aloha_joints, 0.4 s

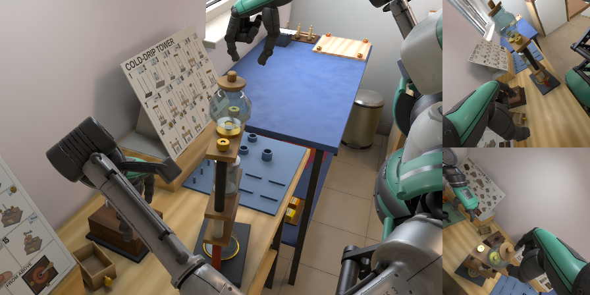R joints 146 22 -92 95 105 -85 62, 407 38 1305, 2 0 -100, 97 23 2, 19, tips 15 23 124, 15 71 125, 6 44 74, -10 41 65, -22 39 59. L joints 92 67 -68 87 118 -88 -54, 490 297 1099, 0 0 -100, -21 98 0, 50, tips 15 -2 124, 15 -91 125, 6 -43 75, -10 -40 66, -22 -39 59. Torso joints 269. Base. Camera 186 704 1565, 31 -78 -55, -92 -40 4
[1.612, 1.163, -1.194, 1.514, 2.068, -1.528, -0.944, 0.52, 0.015, -0.002, 0.124, 0.015, -0.091, 0.125, 0.006, -0.043, 0.075, -0.010, -0.040, 0.066, -0.022, -0.039, 0.059, 2.554, 0.391, -1.598, 1.659, 1.831, -1.478, 1.082, 0.20, 0.015, 0.023, 0.124, 0.015, 0.071, 0.125, 0.006, 0.044, 0.074, -0.010, 0.041, 0.065, -0.022, 0.039, 0.059, 0.269, 0.000, 0.000, 0.000]

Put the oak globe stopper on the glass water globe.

[1.612, 1.163, -1.194, 1.515, 2.068, -1.528, -0.943, 0.52, 0.015, -0.002, 0.124, 0.015, -0.092, 0.125, 0.006, -0.043, 0.074, -0.010, -0.040, 0.066, -0.021, -0.039, 0.059, 2.555, 0.421, -1.594, 1.685, 1.832, -1.483, 1.080, 0.36, 0.015, 0.011, 0.124, 0.015, 0.083, 0.125, 0.006, 0.044, 0.074, -0.010, 0.040, 0.065, -0.022, 0.039, 0.059, 0.269, 0.000, 0.000, 0.000]
